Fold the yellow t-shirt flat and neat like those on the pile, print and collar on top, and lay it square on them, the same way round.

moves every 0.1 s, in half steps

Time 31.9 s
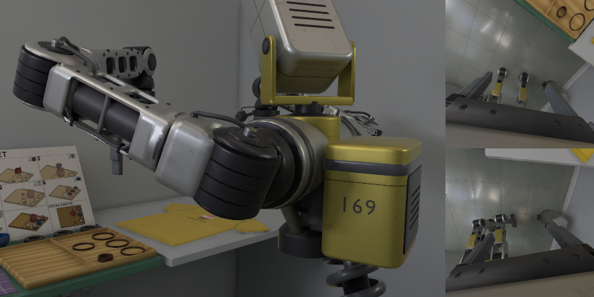C506 R526546533500600500551500586110e591520544 L455535476500600500551500586110e438492407

hold
L497502496500504500500
L497508489500510500495
L493512483500514500500
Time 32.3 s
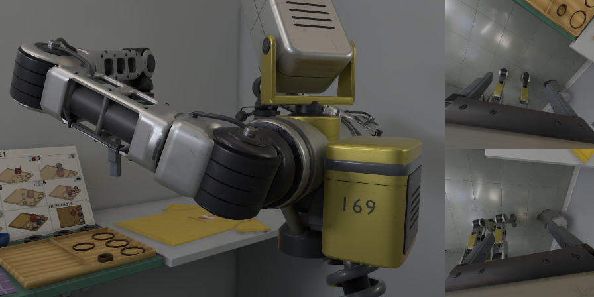C506 R526546533500600500551500586110e591520544 L455536474500600500555500583105e437492406

L491514482500518500492
L491514479500520500500
L492516477500522500496
L490518477500524500500
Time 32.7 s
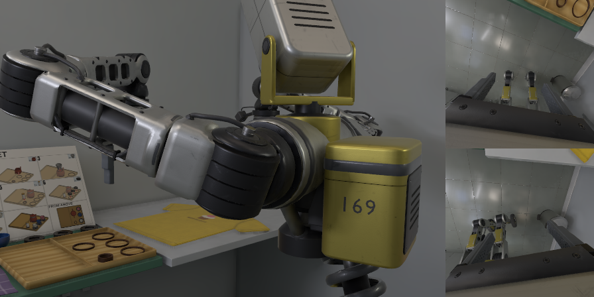C506 R526545533500600500551500586110e591520544 L453540470500600500568500574097e435495401

L489520474500526500496
L488520471500528500500
L488520471500528500495
L487522468498528499500
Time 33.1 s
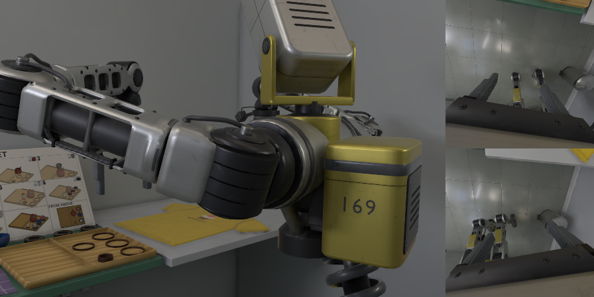C506 R526545533500600500551500586110e591520544 L450544464500600500582500558088e432499395

L487522468500530500495
L486524467500532500500
L486524466500532500495
L486524466500532500500e494512465
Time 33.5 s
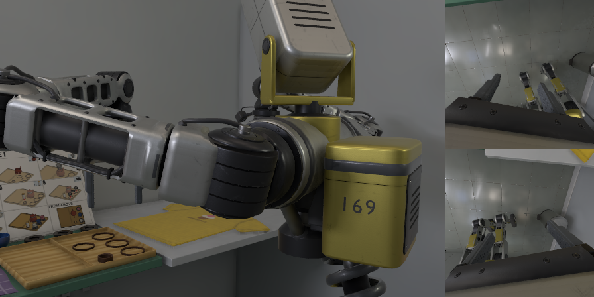C506 R526546533500600500551500586110e591520544 L448550456500600501593500537078e429503388

L486524466500532500495
L486524466500532500500
L484526467500534500495
L486524467498532499500
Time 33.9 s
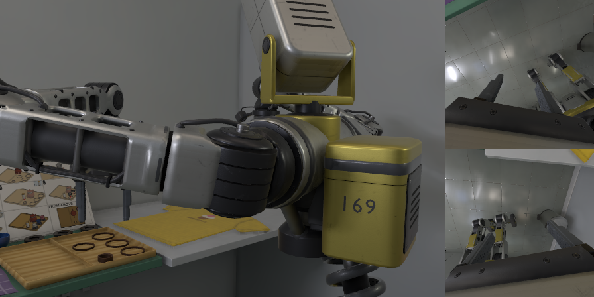C506 R526546533500600500551500586110e591519544 L444555449500600501599500512068e428507379

L486524466497532501495
L487524468499530502500
L487522468500530500496
L486520470500528500500
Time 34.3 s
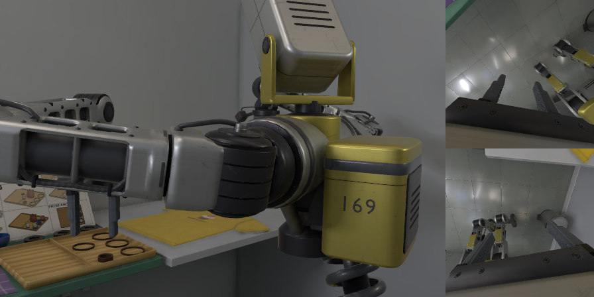C506 R526546533500600500551500586110e591519544 L442560442500600500599500489059e428511372

L487520473500526500497
L489520474500526500500
L491518475500524500497
L492516477500522500500
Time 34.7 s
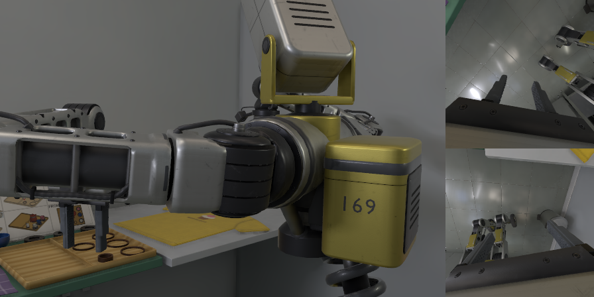C506 R526545533500600500551500586110e591519544 L439564436500600500596500471053e429514365

L491514479500520500497
L491514482500518500500
L493512483500516500500
L495508488500512500500
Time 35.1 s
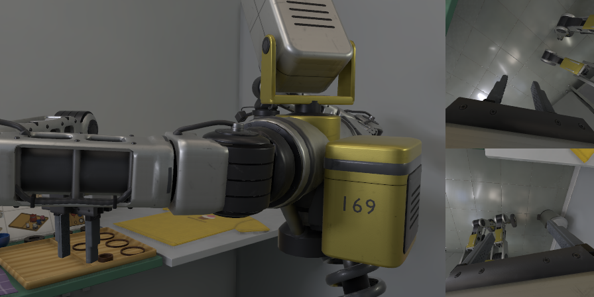C506 R526546533500600500551500586110e591519544 L438567432500600500591500458050e430516361

L498504495
hold
hold
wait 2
R496502495497500501500
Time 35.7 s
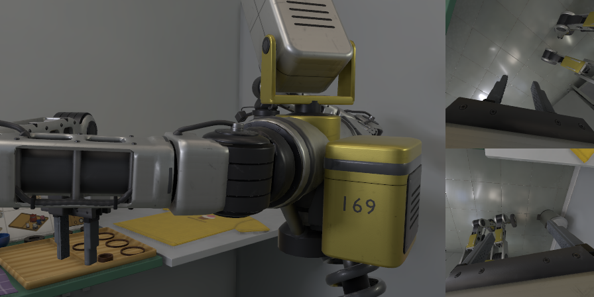C506 R526546533500600500551500586110e591519544 L438567432500600500590500457050e430516360

R491502491495500504500
R485504485492498507500
R478504477488498510500
R470506471483498511500
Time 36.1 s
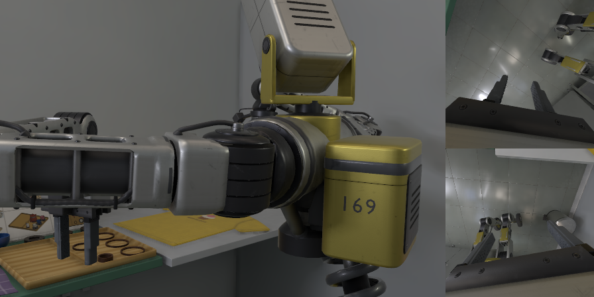C506 R522546529494600492550510586110e591520544 L438567432500600500590500457050e430516360

R467504464479498514500
R463502458475500516500
R457498452472500519500
R452494445467500519500e494506506
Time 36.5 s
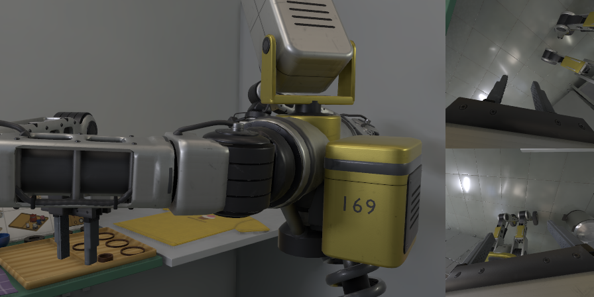C506 R514547519482595473547532582110e590522544 L438567432500600500590500457050e430516360

R448488441464504522500
R444480439461506522500
R443472436457508522500e490512506
R441464437452510522500e495504504
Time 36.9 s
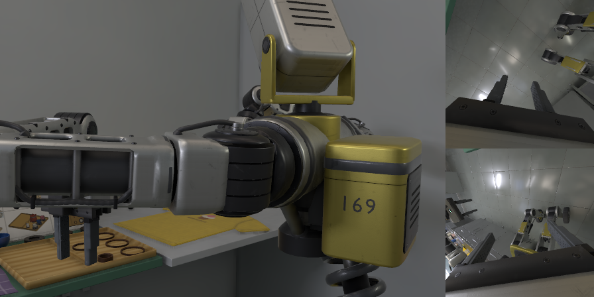C506 R502542505466578447543563565110e587524545 L438567432500600500590500457050e430516360

R441454441448514522500
R438444447444518520500
R435436456441520518500e488510505
R434430470439524517500e492506502 Le501492498
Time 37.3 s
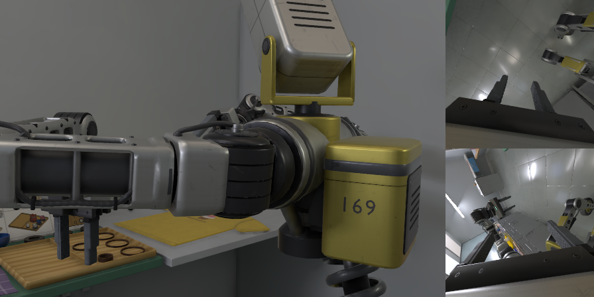C506 R488529494449544426539588526110e584526546 L438567432500600500590500457050e430516360

R433428485438530515500e490508502
R432430500434532508500e489510503
R430434517434536506500e485510503
R428444537436538502500e486510504
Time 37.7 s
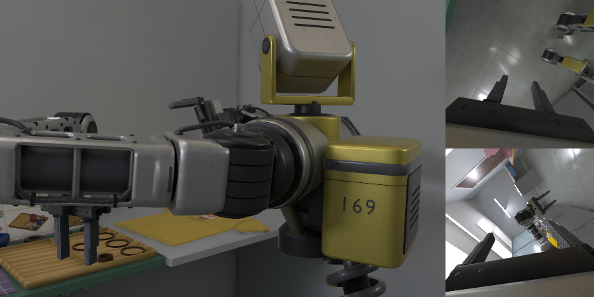C506 R473515496429505430533590473110e582529547 L438567432500600500590500457050e430515360

R432456548439540499500e486510504
R435470558445544501500e489508503
R441488564452546497500
R448504572459548492500
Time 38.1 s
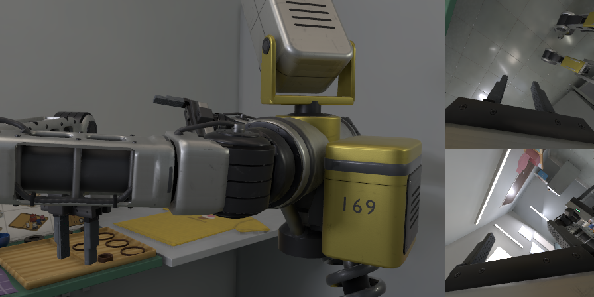C506 R459510509410485459519570431110e578531548 L438567432500600500590500457050e430515360

R456520574463548489500
R465536574467550485500e487508502
R475554573470550480500
R483570570471548473500
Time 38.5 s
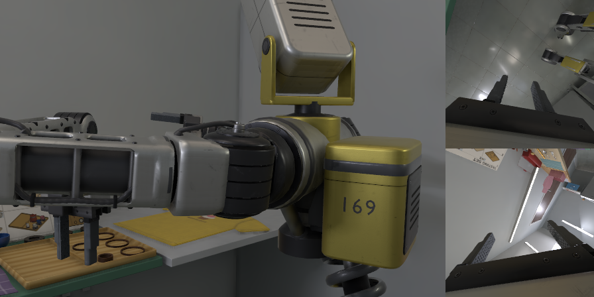C506 R452519525400492498498550413110e576532548 L438567432500600500590500457050e430515360

R484570573443544470500
R481572569407542471500e465504506
R483578559387544474500e456502506
R492584541387548474500e456502506
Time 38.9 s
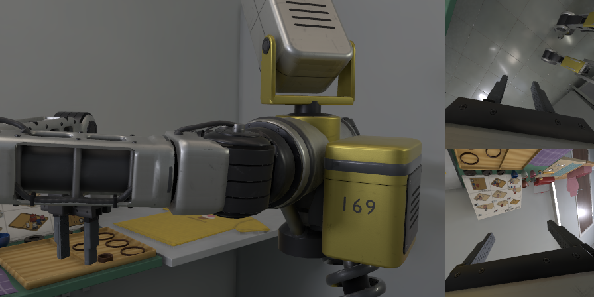C506 R449536538406523525472486405110e569533549 L437567432500600500590500457050e430515360

R502588522394550473500e452500504
R512588504402550471500e455498503
R521582491413550468500e458496503
R529574479423550466500e461496502
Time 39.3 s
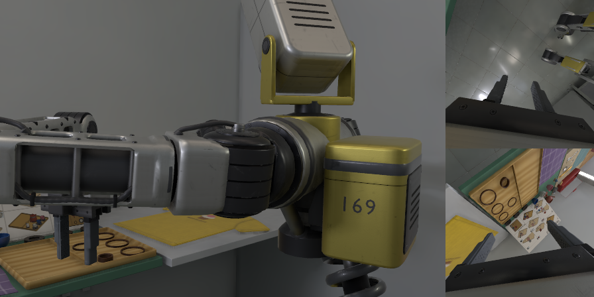C506 R452554538426562527434443450110e559533550 L438567432500600500590500457050e430515360

R536564470433548464500e463496501
R542556463443546463500e460490499
R546544461450544462500e464488499
R547532459459542462500e469492499
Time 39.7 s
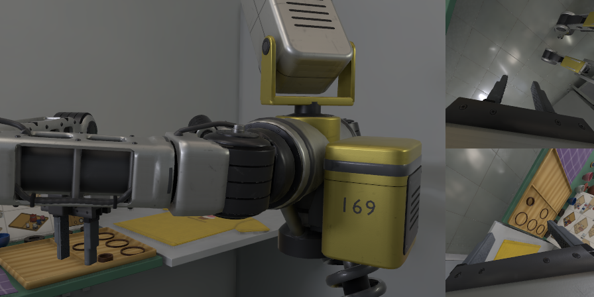C506 R461565530455588516411455500110e551531550 L438567432500600500590500457050e430515360

R546522461467536464500e470490498
R544514464473532465500e474490498
R542508468478530468500e474488498
R538504470484526471500
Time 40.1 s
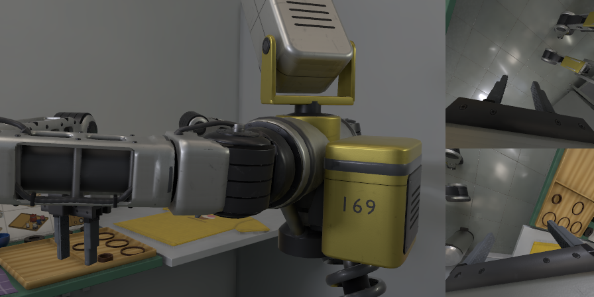C506 R471568523482598506406481529110e545529550 L438567432500600500590500457050e430515360

R535500476488520476500
R530496482491516479500
R524496485493514483500
R515496488496510486500
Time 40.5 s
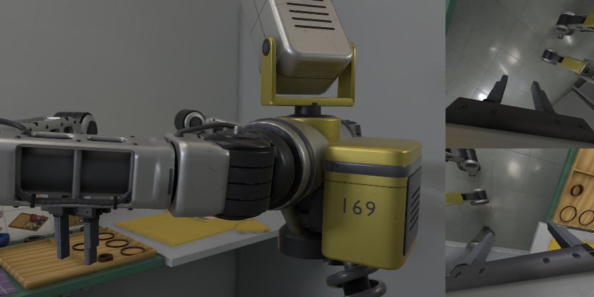C506 R477567519497600501409497541110e542528549 L438567432500600500590500457050e430516360

R511498492498506492500
R506500497498502495500
hold
hold
hold
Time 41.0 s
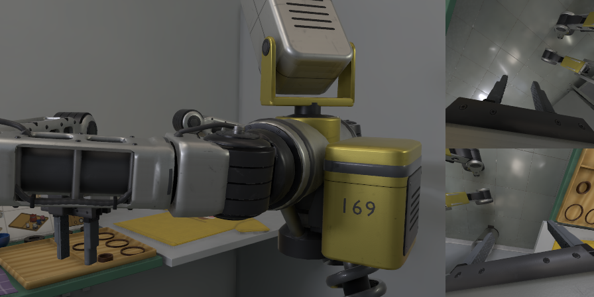C506 R478567518500600500409500543110e541528549 L438567432500600500590500457050e430516360

B500500497
B501500490
B503500482
B504500474
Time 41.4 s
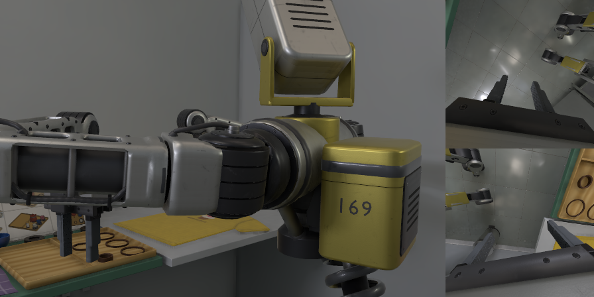C506 R481567520500600500411500546110e544528549 L437567436500600500589500454050e428516363

R501500503 L499500502 B505500466
B506500458
B507500451
B508499444
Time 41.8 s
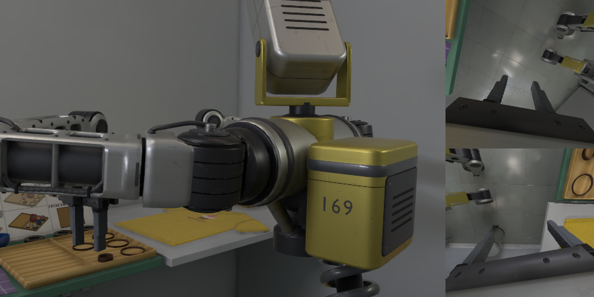C506 R492567529500600500418500557110e558528549 L438567452500600500582500442050e420516379

B509499438
R502500501500502500500 L502500501 B509499433
B510500429
L502500501 B510500425
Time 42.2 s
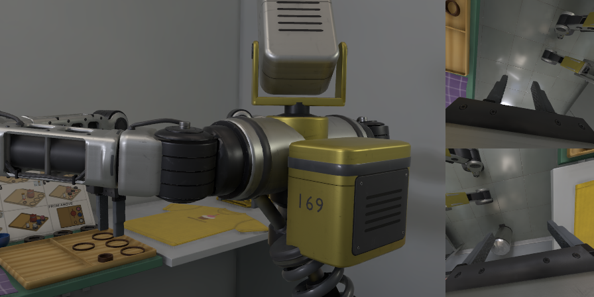C506 R513567540500600500432500574110e580528545 L443567475500600500568500427050e410516407

B511499422
B511499420
B512499419
B512499418
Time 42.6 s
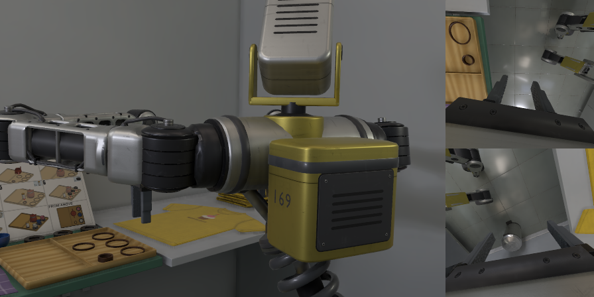C506 R538567546500600500452500588110e604528536 L455567500500600500548500412050e407516442

B511499418
B511499419
R501500498 B511499421
B511499423
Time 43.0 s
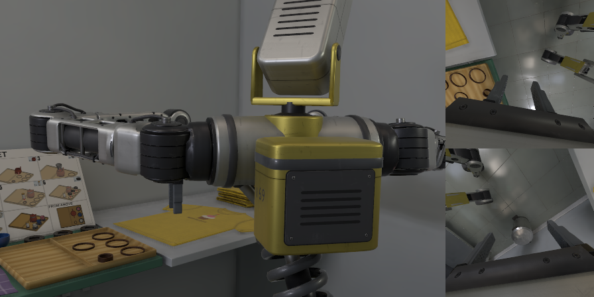C506 R564567546500600500475500597110e626528520 L472567522500600500525500403050e412516477

B510499427
B510500432
B509500437
B508500442
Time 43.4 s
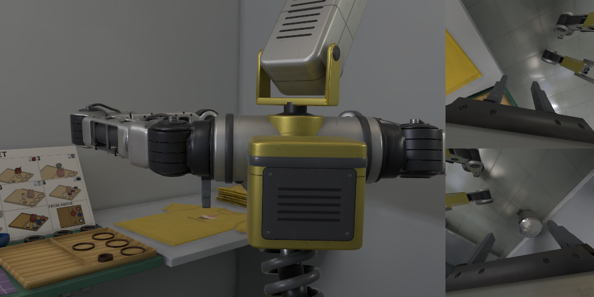C506 R585567541500600500495500600110e641528502 L491567536500600500505500400050e422516506

B507499449
B506499456
R499500502 L498500499 B505500463
B504500470
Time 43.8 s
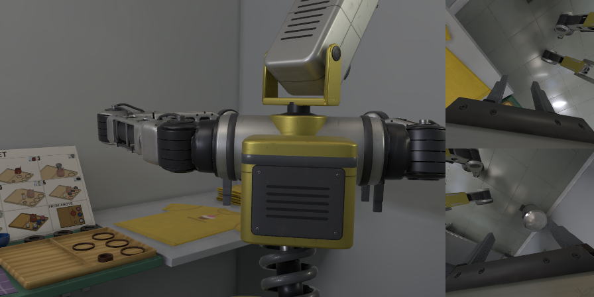C506 R598567536500600500508500600110e649528489 L504567543500600500492500400050e433516523

R497500501 L497500501 B503500478
B502500487
R497500501500498500500 L498500499 B502500495
L498500499 B507500499
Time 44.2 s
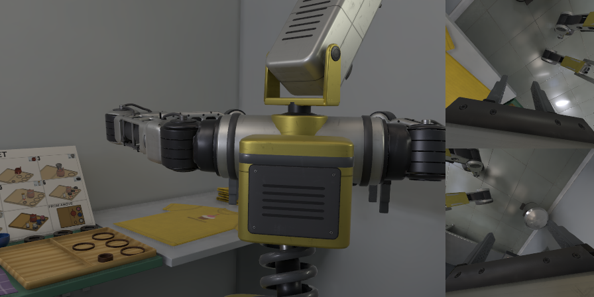C506 R601567535500600500511500599110e651528485 L507567545500600500489500401050e437516528

B519500500
B533500500
R503502504 B545500500
B554500500
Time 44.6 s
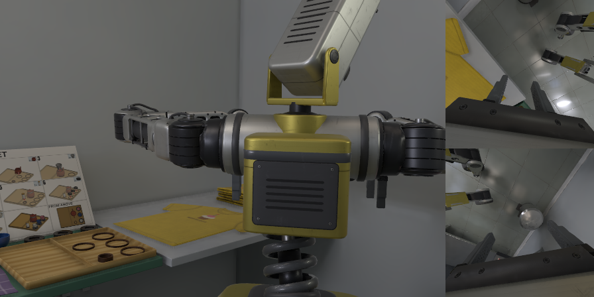C506 R604567550500600500511500599110e654528497 L510567560500600500489500401050e439516541

B560500499
B562500499
B560500499
B555500500
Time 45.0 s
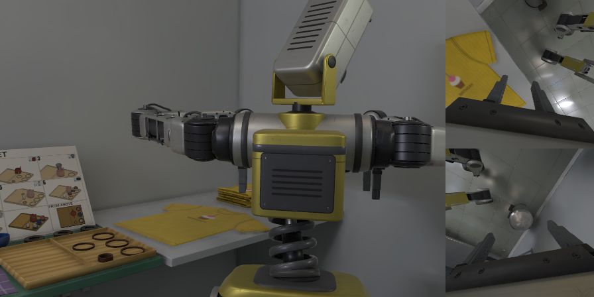C506 R610567576500600500511500599110e659528523 L516567586500600500489500401050e445516567

B548500500
B537500500
B525500500
B511500500
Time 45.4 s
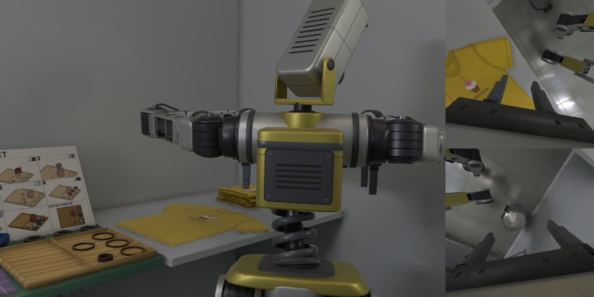C506 R613567590500600500511500599110e663528540 L519567601500600500489500401050e448516584

hold
B499500500
B501500500
B504500500
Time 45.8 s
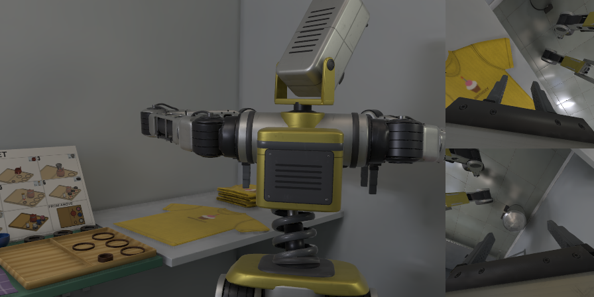C506 R613567590500600500511500599110e663528540 L519567601500600500489500401050e448516584

B505500500
B505500500
B506500500
B507500500
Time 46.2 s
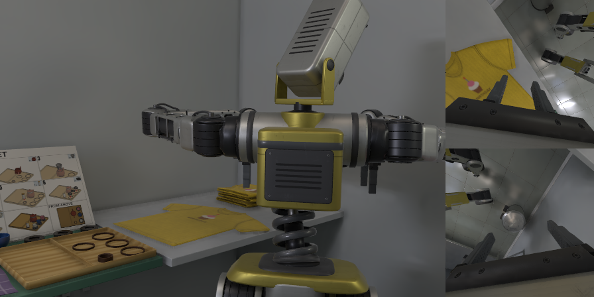C506 R614567593500600500511500599110e663528542 L519567603500600500489500401050e449516586

B508500500
B508500500
B508500500
B509500500
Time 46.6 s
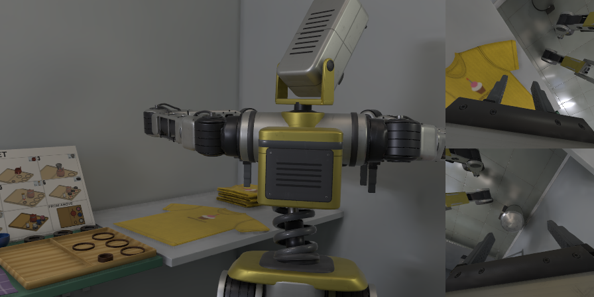C506 R614567596500600500511500599110e664528546 L520567607500600500489500401050e450516590

B510500500
B510500500
B510500500
B510500500
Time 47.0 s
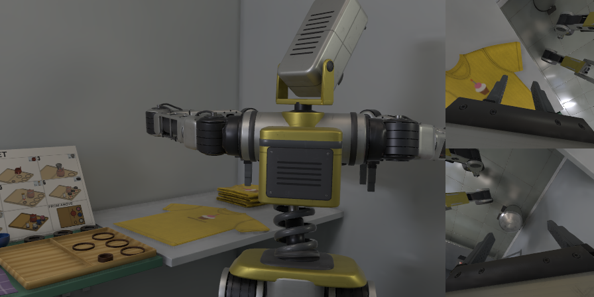C506 R615567600500600500511500599110e665528550 L521567611500600500489500401050e450516594

B510500500
B511500500
B511500499
B511500499
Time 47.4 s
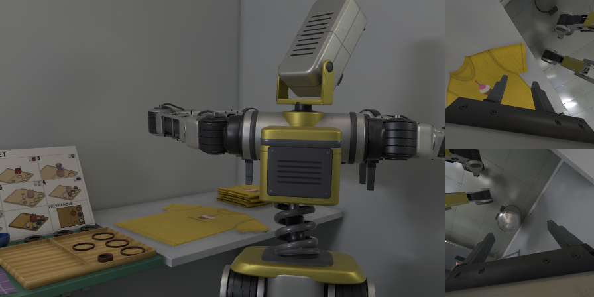C506 R616567605500600500511500599110e666528555 L522567616500600500489500401050e451516599

B510500500
B510500500
B510500500
B510500500
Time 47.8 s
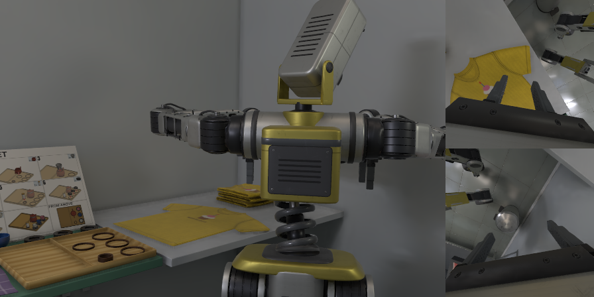C506 R617567609500600500511500599110e667528559 L523567620500600500489500401050e452516603

B509500500
B508500500
B508500500
B508500500
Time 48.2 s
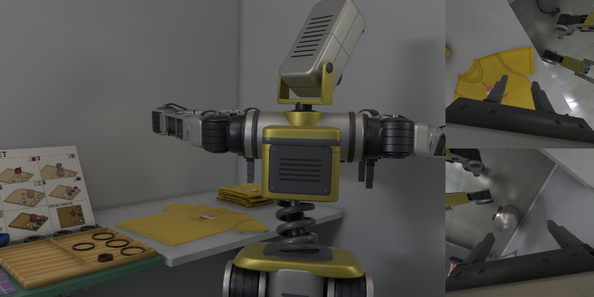C506 R618567613500600500511500599110e668528563 L524567623500600500489500401050e453516607

B507500500
B505500500
B504500500
B504500500
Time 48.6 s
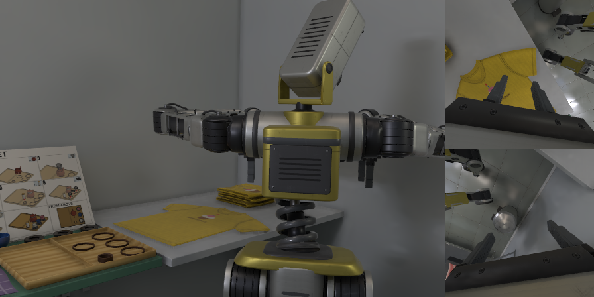C506 R619567615500600500511500599110e668528565 L524567626500600500489500401050e454516609

B504500500
hold
hold
hold
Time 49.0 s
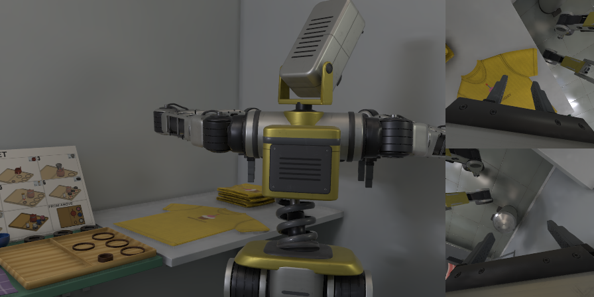C506 R619567616500600500511500599110e668528566 L524567626500600500489500401050e454516610

hold
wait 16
B500500502
B500500511
B500500526
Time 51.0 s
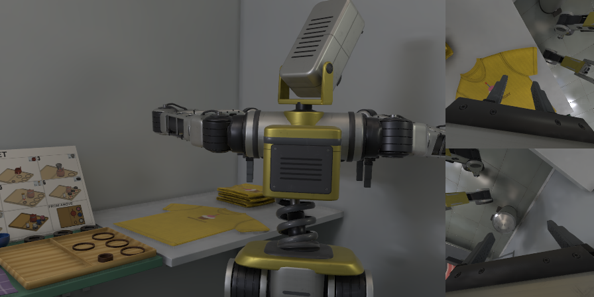C506 R617567617500600500509500600110e668528567 L522567626500600500491500400050e453516609

R497500501 B500500542
L497500501 B500500555
B500500564
L498500499 B500500568
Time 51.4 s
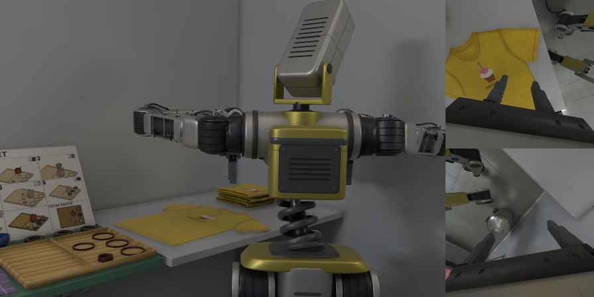C506 R600567628500600500492500600110e660528586 L505567620500600500508500400050e441516593

R499500502 B500500567
B500500562
R500500500 B500500553
B500500540
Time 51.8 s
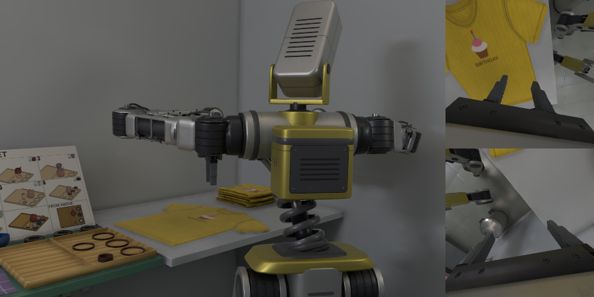C506 R581567635500600500474500597110e646528606 L489567611500600500526500403050e430516571

B500500524
R503500499 L502500501 B500500510
B502500510
R503500499 L502500501 B505500522
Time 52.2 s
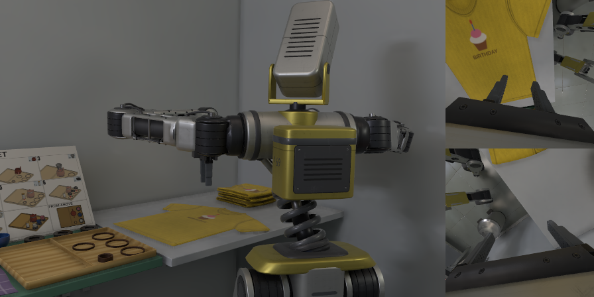C506 R576567637500600500470500595110e642528611 L485567608500600500530500405050e428516565

R497500501 B508500538
B510501551
L498500499 B511501561
B513501568
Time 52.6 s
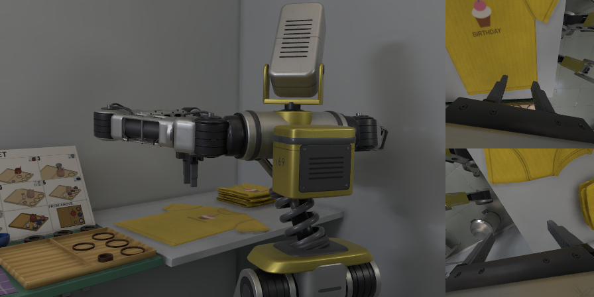C506 R556567644500600500455500589110e628528627 L471567601500600500545500411050e422516551

B514501572
B514501572
B513501568
B511500562
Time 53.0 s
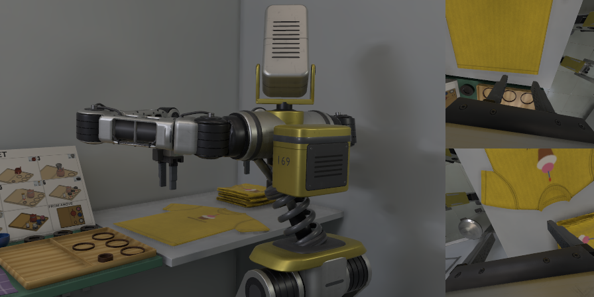C506 R529567649500600500437500577110e602528648 L455567589500600500563500422050e418516529

R500500500 B510500553
B508500541
B505500527
R502500501 B502500512
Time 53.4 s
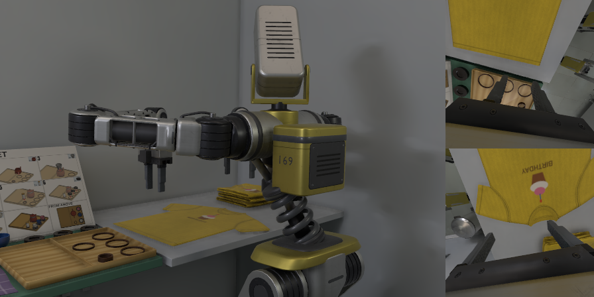C506 R515567649500600500429500570110e585528657 L448567581500600500571500430050e418516516

R504500500 L502500501
hold
hold
hold
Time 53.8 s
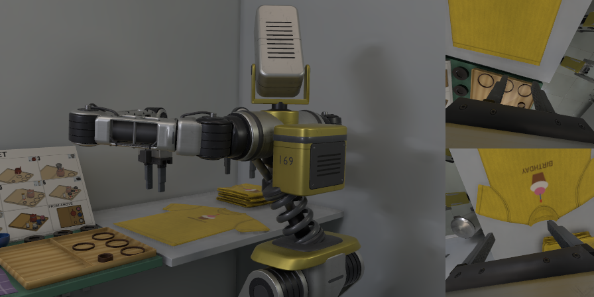C506 R515567649500600500429500570110e585528657 L448567581500600500571500430050e418516516

R502512501500500500494 L502512501
R505524503500500500486 L505522503
R507532504 L506532506
R508536506500500500489 L506536506
